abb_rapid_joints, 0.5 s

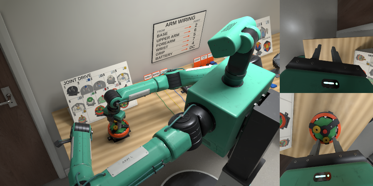R joints 61 -15 -76 67 -125 97 152, 509 233 921, 0 0 -100, -97 -25 0, 44. L joints 67 82 -87 114 -121 66 -77, 509 504 945, 30 17 -94, 86 -48 18, 36. Torso joints 720. Base. Camera -191 769 1996, 50 -52 -69, -72 -70 1
T_ROB_R: MoveAbsJ [60.6,-15.4,-76.3,67.0,-125.1,96.9,152.1], vmax, fine, tool0;
T_ROB_R: g_MoveTo 43.7;
T_ROB_L: MoveAbsJ [66.8,82.3,-86.7,114.3,-121.3,65.7,-77.3], vmax, fine, tool0;
T_ROB_L: g_MoveTo 35.7;
Set_torso [720.1];
Set_base [0.0,0.0,0.0];

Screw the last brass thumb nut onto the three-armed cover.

T_ROB_R: MoveAbsJ [57.8,-0.1,-73.5,84.4,-124.7,100.5,156.6], vmax, fine, tool0;
T_ROB_L: MoveAbsJ [66.9,82.4,-86.6,114.4,-121.2,65.7,-77.3], vmax, fine, tool0;
Set_base [0.1,0.0,0.0];
